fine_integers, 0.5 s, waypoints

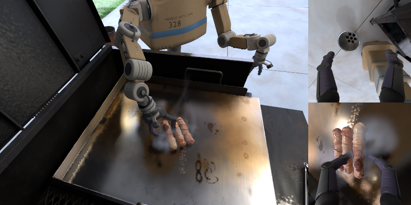R 587 -414 205, 30 33 -90, -24 -88 -40, 40, tips 0 -29 147, 0 28 147. L 452 279 112, 0 0 -100, 0 -100 0, 126, tips 0 75 146, 0 -74 147. Camera 944 -624 806, -64 29 -71, 47 88 -6
58740,-41410,20515,-27042,4227,-3609,4037,0,-2877,14653,0,2820,14679,45206,27947,11162,-31404,-1,32,12610,0,7457,14601,0,-7409,14652

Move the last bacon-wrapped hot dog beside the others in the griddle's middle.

57963,-41961,23094,-27045,4225,-3606,4026,0,-2900,14653,0,2867,14696,45226,27949,11147,-31415,3,20,12610,0,7457,14601,0,-7410,14652
